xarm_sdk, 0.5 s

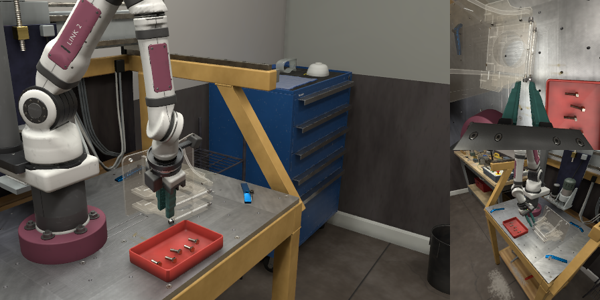R 171 -126 47, 30 32 -90, -9 -93 -36, 17. Camera -449 -737 483, 76 56 -33, 59 -81 1
arm.set_servo_cartesian([170.6, -126.0, 47.1, -158.2, -14.6, -11.3])
arm.set_gripper_position(183)

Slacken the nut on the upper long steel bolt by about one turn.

arm.set_servo_cartesian([166.6, -126.3, 46.6, -143.6, -12.5, -14.8])
arm.set_gripper_position(135)
